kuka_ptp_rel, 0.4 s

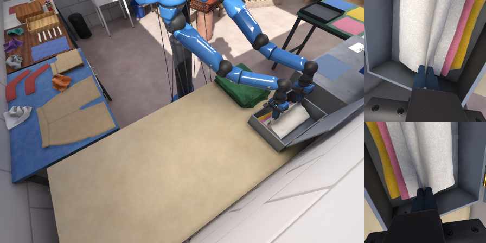R joints -18 51 47 -8 -83 -62, 739 -37 923, 29 -5 -96, 94 -17 29, 4. L joints -3 54 41 2 -78 -98, 779 175 923, 29 -5 -96, -94 17 -30, 4. Torso joints 666. Base. Camera 773 -789 1792, -41 32 -85, 69 72 -6

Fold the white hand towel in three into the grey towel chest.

R: PTP_REL {A1 -0.04, A2 -0.31, A3 -0.51, A4 0.51, A5 -0.11, A6 0.11}
R: GRIP(0.0)
L: PTP_REL {A1 0.03, A2 -0.31, A3 -0.44, A4 -0.01, A5 -0.44, A6 -0.03}
L: GRIP(0.0)
